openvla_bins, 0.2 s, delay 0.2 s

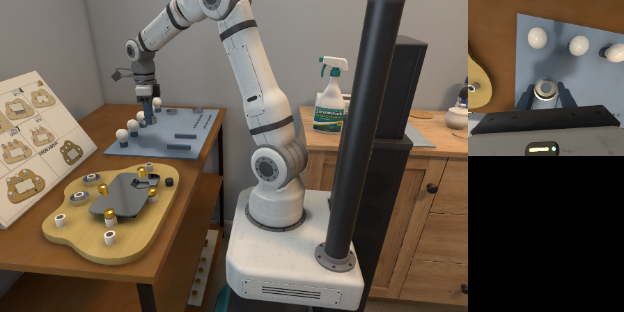R -287 -128 1069, 0 89 46, -14 -46 88, 47. Base. Camera 1261, 0 -89 -46

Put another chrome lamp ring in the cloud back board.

119 148 90 127 125 125 86 128 128 128
